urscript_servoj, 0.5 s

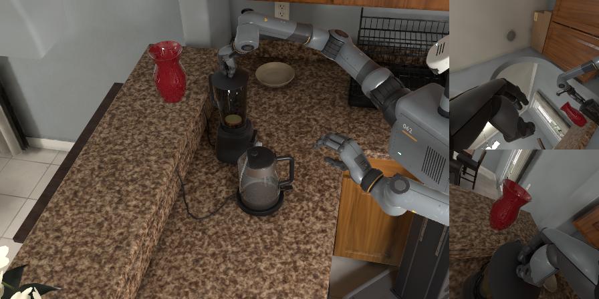R joints -34 92 57 81 -126 97 -122, 385 -695 409, 0 -4 -100, 7 -100 4, 9, tips 16 34 122, 24 57 124, 6 62 124, -13 54 121. L joints 87 82 -64 122 -137 -18 -116, 446 -61 543, 26 -87 -42, 0 44 -90, 37, tips 17 -21 123, 26 -74 125, 6 -74 125, -15 -74 121. Torso joints 821. Camera 1142 713 1540, -33 -65 -69, -86 51 -7
servoj([-0.5898, 1.6097, 0.9929, 1.4056, -2.1972, 1.6997, -2.1229]) # right
rq_move(230) # right
set_thumb([0.016, 0.034, 0.122]) # right
set_index([0.024, 0.057, 0.124]) # right
set_middle([0.006, 0.062, 0.124]) # right
set_ring([-0.013, 0.054, 0.121]) # right
servoj([1.5242, 1.4323, -1.1226, 2.1242, -2.3978, -0.3105, -2.0276]) # left
rq_move(157) # left
set_thumb([0.017, -0.021, 0.123]) # left
set_index([0.026, -0.074, 0.125]) # left
set_middle([0.006, -0.074, 0.125]) # left
set_ring([-0.015, -0.074, 0.121]) # left
set_torso([0.821])

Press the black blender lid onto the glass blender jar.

servoj([-0.5917, 1.6176, 0.9858, 1.3977, -2.1987, 1.7057, -2.1207]) # right
rq_move(255) # right
set_thumb([0.018, 0.048, 0.118]) # right
set_index([0.023, 0.047, 0.121]) # right
set_middle([0.006, 0.057, 0.122]) # right
servoj([1.5249, 1.4309, -1.1226, 2.1241, -2.3979, -0.3098, -2.0276]) # left
rq_move(156) # left
set_thumb([0.017, -0.020, 0.123]) # left
set_ring([-0.015, -0.073, 0.121]) # left
